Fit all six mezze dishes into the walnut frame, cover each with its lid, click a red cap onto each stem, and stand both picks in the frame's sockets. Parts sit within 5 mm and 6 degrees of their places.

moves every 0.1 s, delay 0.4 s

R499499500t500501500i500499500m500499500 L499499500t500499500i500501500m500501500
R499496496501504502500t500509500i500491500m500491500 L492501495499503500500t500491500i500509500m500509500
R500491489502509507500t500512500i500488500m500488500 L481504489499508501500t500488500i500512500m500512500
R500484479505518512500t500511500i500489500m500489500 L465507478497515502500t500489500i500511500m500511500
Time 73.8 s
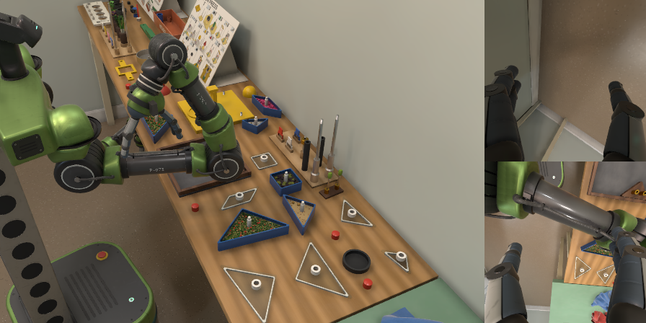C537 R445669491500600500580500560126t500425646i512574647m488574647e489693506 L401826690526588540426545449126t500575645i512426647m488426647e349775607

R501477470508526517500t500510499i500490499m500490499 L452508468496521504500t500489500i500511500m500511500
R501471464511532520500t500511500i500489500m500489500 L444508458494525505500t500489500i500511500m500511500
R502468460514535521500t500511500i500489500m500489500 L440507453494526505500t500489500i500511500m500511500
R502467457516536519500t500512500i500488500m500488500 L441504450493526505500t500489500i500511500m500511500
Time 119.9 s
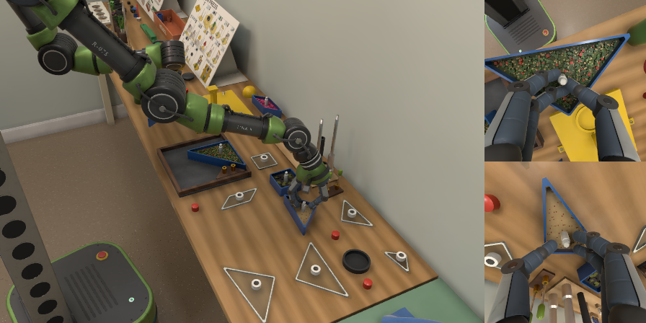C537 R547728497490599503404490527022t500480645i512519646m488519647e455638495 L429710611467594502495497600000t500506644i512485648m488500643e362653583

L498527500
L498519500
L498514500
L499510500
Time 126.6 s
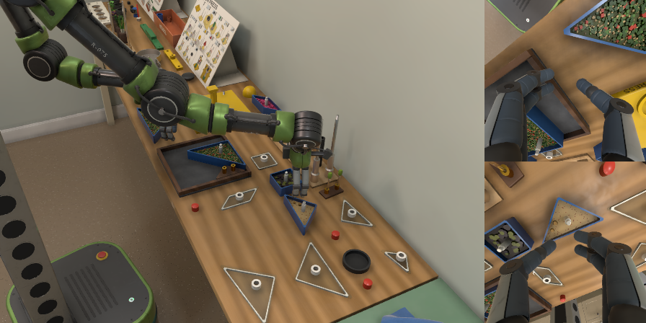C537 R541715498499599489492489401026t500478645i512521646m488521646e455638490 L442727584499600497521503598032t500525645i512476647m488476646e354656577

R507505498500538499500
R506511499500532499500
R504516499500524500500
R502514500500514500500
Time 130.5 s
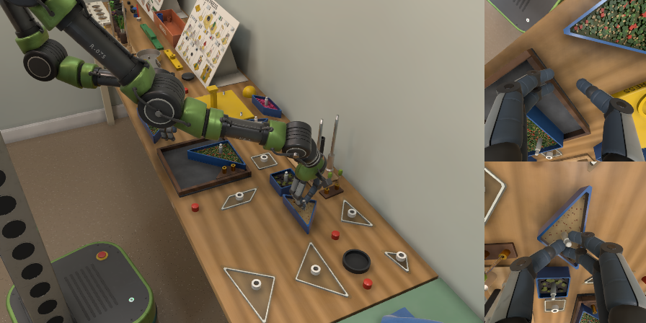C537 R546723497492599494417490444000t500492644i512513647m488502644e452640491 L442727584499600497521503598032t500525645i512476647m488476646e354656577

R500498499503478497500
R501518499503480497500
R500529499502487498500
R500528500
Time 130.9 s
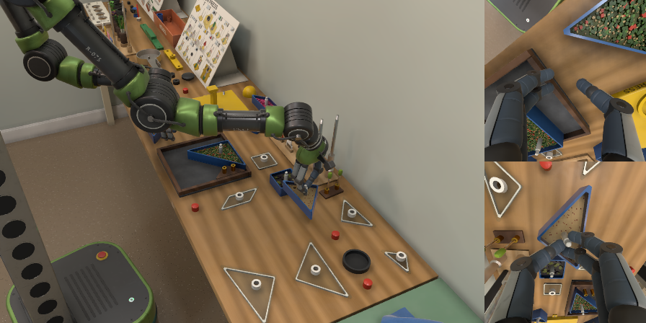C537 R546709497494600494421492439000t500492644i512512647m488501644e449642491 L442727584499600497521503598032t500525645i512476647m488476646e354656577

R499518500
hold
hold
hold
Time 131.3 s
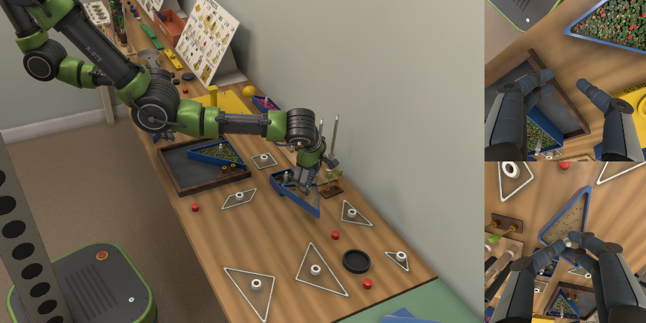C537 R546712496498600497438496422000t500492644i512512647m488501644e451641489 L442727584499600497521503598032t500525645i512476647m488476646e354656577

hold
R499493500e502494500 L499495500e501495500
R499485500e502485500 L499486500e501486500
R498475501e501477500 L499476501e501478500
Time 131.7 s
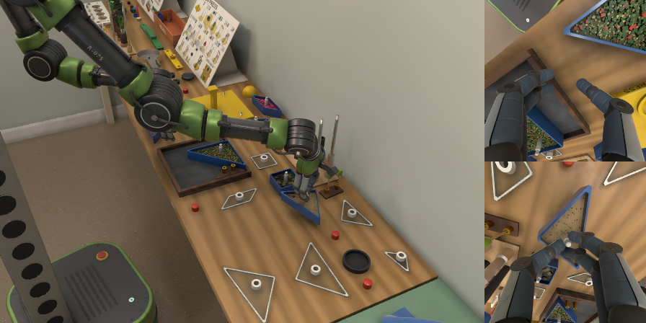C537 R547717496498600497439497421000t500492644i512512647m488501644e452640489 L442727584499600497521503598032t500525645i512476647m488476646e354656577

R498469501i500486495e501473500 L498470501e501473500
R498467501e501472500 L498469500e501473500
R498470500e502472500 L498471500e501473500
R498477500e503471500 L499478500e502473500
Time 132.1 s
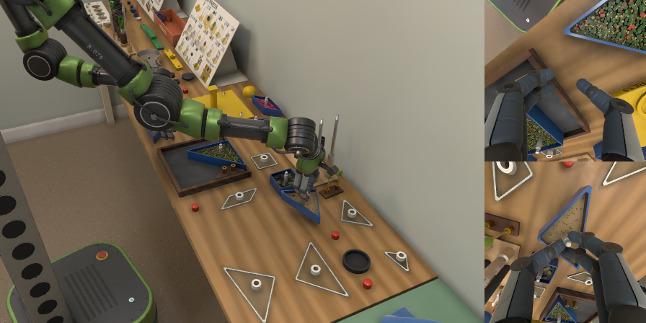C537 R547715496498600497439497421000t500492644i512512647m488501644e452637489 L442724584499600497521503598032t500525645i512476647m488476646e354652577

R498486500 L499487500
hold
hold
hold
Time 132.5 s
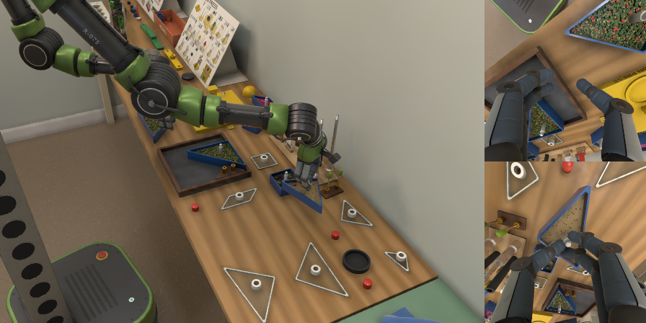C537 R547705497498600497439497421000t500492644i512512647m488501644e452630489 L442715584499600497521503598032t500525645i512476647m488476646e353645578

B501502498
Rt500509497i500485494 B504506490
B509513479
B514520468
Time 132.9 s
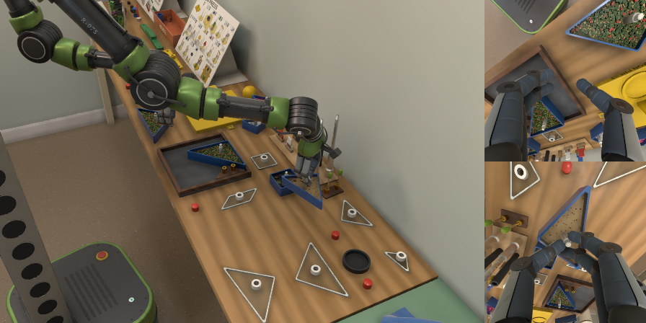C537 R547703496498600497439497421000t500492644i512512647m488501644e452625489 L442712584499600497521503598032t500525645i512476647m488476646e354641577

L499500503 B519527458
B523533448
B527538440
B531542433
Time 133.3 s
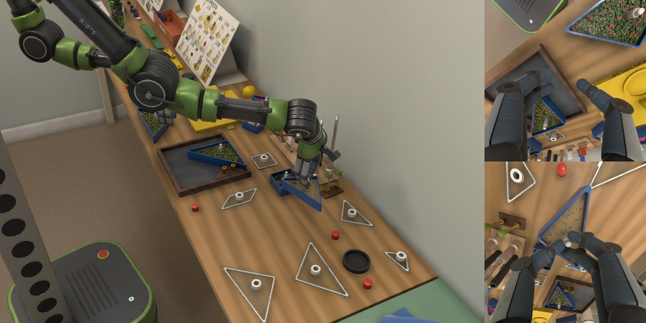C537 R545702493498600497437497423000t500491645i512512647m488501644e451625489 L444712583499600497524503597032t500525645i512476647m488476646e355641580

B534545427
B536547422
B537549420
B537550419
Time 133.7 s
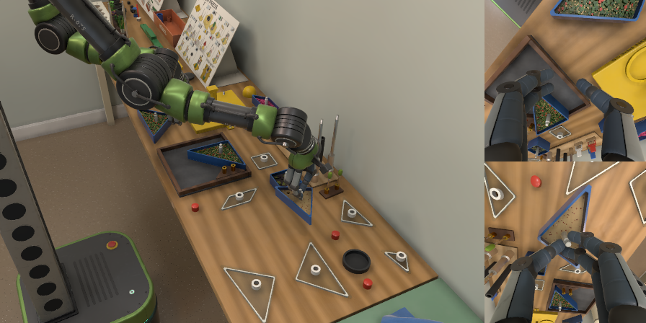C537 R537702480498600497424497435000t500492645i512512647m488501644e443625491 L452712586499600497540503592032t500525645i512476647m488476646e367641600

B537550419
B536548421
B535546425
B532543431
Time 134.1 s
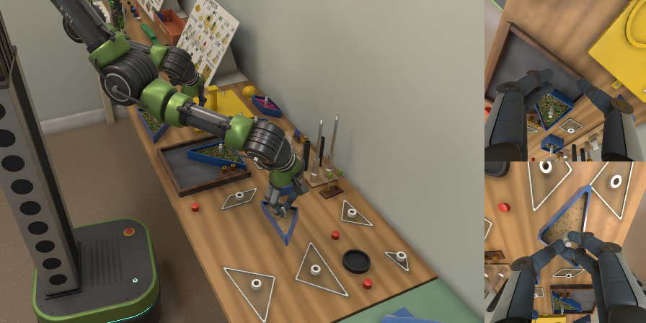C537 R526702464497600498413497451000t500492645i512512647m488501644e436625494 L464712586498600498557503582032t500525645i512476647m488476646e380641614

B529539437
R499499500 B524534445
B520529454
B516523464
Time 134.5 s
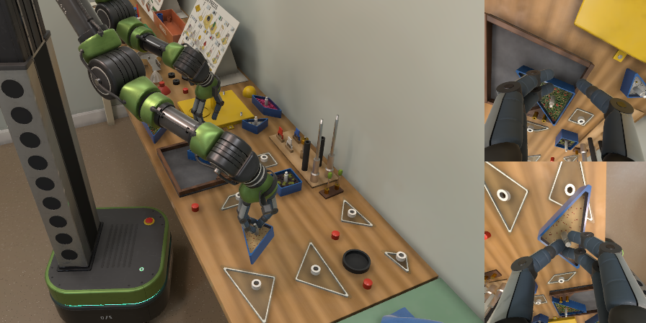C537 R506702449497600499403497475000t500492645i512512647m488501644e426625501 L477712582497600498576503564032t500525645i512476647m488476646e406641632

B511516474
B506509486
hold
hold
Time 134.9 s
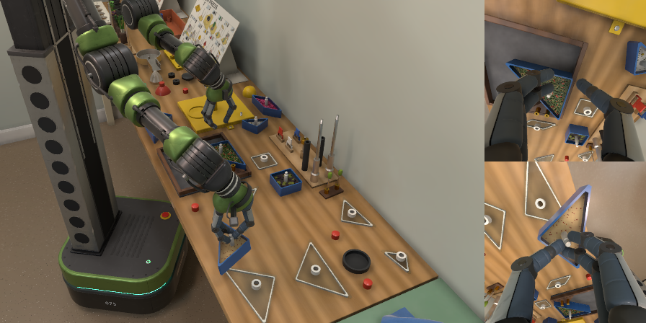C537 R493702443497600499401497490000t500492645i512512647m488501644e422625506 L485712579497600498585503552032t500525645i512476647m488476646e420641639

hold
hold
hold
hold
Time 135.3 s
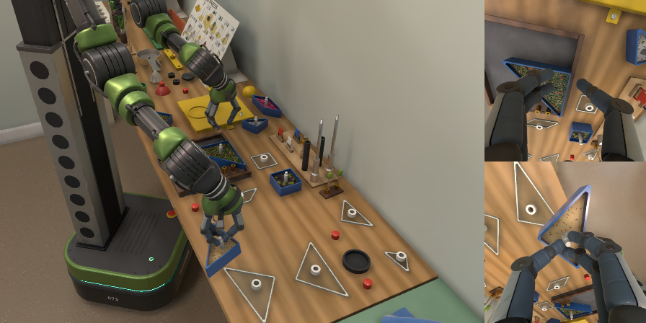C537 R490702441497600499400497494000t500492645i512512647m488501644e421625507 L486712578497600499587503549032t500525645i512476647m488476646e423641640

R500498506500494500500 L491499510
R500498511500488500500 L481499518
R499499517500480501500 L475499524
R500498523499474501500 L477499523
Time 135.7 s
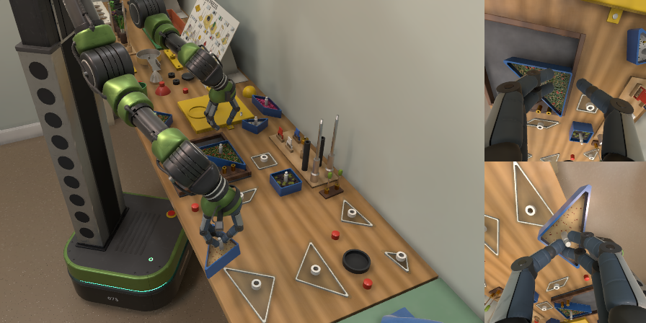C537 R489702441497600499400497494000t500492645i512512647m488501644e422625507 L486712577497600499587503549032t500525645i512476647m488476646e423641640

R500498526499470501500 L484500516
R501499527500468501500
R500500526500467501500
R500500526500467501500
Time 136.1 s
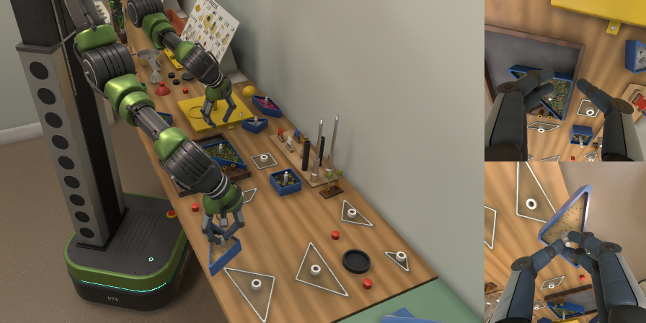C537 R490703444496600499402496482000t500492645i512512647m488501644e422626508 L482712582497600499587503549032t500525645i512476647m488476646e419642645

R499499526500467501500
R498498526499468501500t500508496i500485493
R498498526499468501500
R498499527499467501500 L499499502
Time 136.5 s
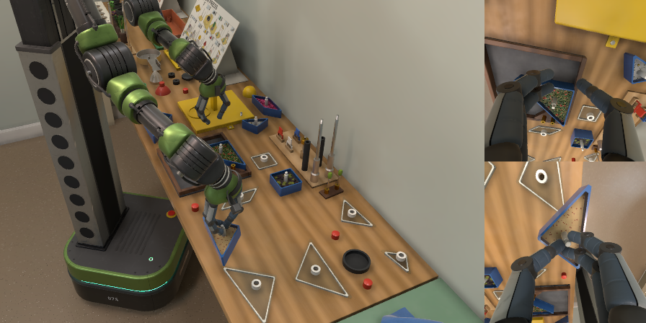C537 R490703452496600496415495448000t500492645i512512647m488501644e423626509 L478712586497600498587503549032t500525645i512476647m488476646e416643649

R497499527500467501500
R497499526499467501500
R497499525499468500500
R498500524498468500500
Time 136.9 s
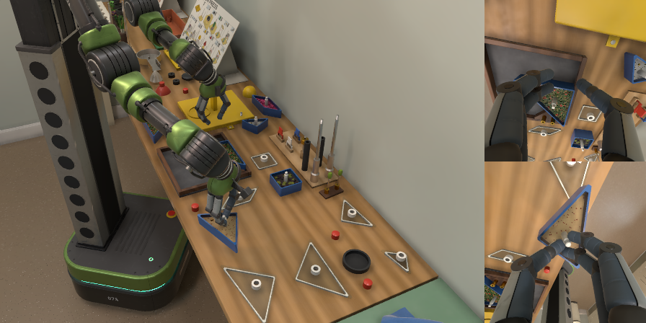C537 R490703462497600494446493416000t500491645i512512647m488501644e424627513 L478712586497600499587503549032t500525645i512476647m488476646e416643649

R499500522497468499500
R502500521495468498500
R504501519494468496500
R507501517493469495500
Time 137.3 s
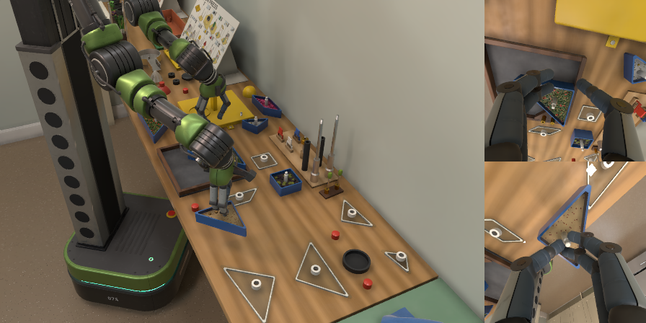C537 R489703470500600492482492402000t500491645i512512647m488501644e424629517 L478712586497600499587503549032t500525645i512476647m488476646e416643649

R506501516492469495500
R506501516492469495500
R505500517492469496500
R503500518493468497500
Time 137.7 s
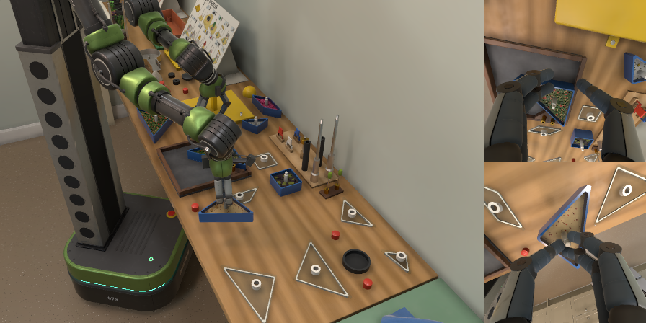C537 R490704477507599487520486403000t500491645i512512647m488501644e424631522 L478712586497600499587503549032t500525645i512476647m488476646e416643649

R501499519493468498500
R498499520493468499500
R496499521494468499500
R494499522494468500500
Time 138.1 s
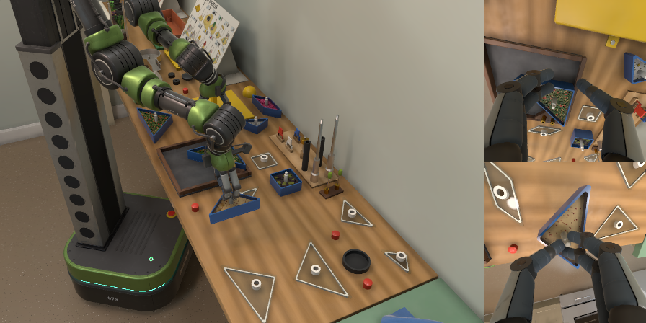C537 R493704482518597483552475418000t500491645i512512647m488501644e422634527 L478712586497600499587503549032t500525645i512476647m488476646e416643649

R493499522495468501500
R492499522495468501500
R490499523495468502500
R488499523495468503500
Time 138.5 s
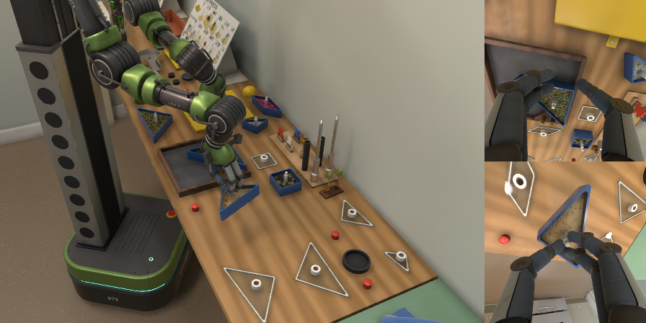C537 R493705489527595484579469446000t500491645i512512647m488501644e418637533 L478712586497600499587503549032t500525645i512476647m488476646e416643649

R487498524496468503500
R485498525497468504500
R482498526498468505500
R479499527498468505500
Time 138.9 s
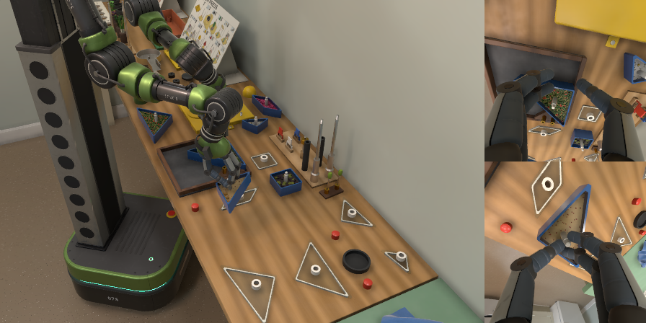C537 R490705496530595490593469482000t500491645i512512647m488501644e412640539 L478712586497600499587503549032t500525645i512476647m488476646e416643649

R476499528499468506500
R473499529500468507500
R471498529501468508500
R470498529501468507500
